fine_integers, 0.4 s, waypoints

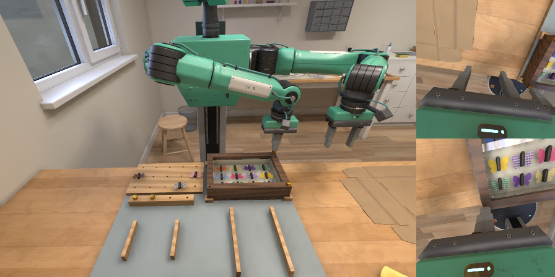R 417 233 101, 0 0 -100, 0 -100 0, 0. L 489 409 162, 0 0 -100, 0 -100 0, 60. Base. Camera 1024 -3 528, -85 -2 -53, 0 100 -3
41720,23259,10129,31404,1,-12,0,48874,40876,16198,-31383,-74,46,6028,0,0,0

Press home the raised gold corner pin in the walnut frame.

41721,23059,7929,31403,13,64,22,48870,40843,16200,-31411,-32,22,6028,13,56,-8
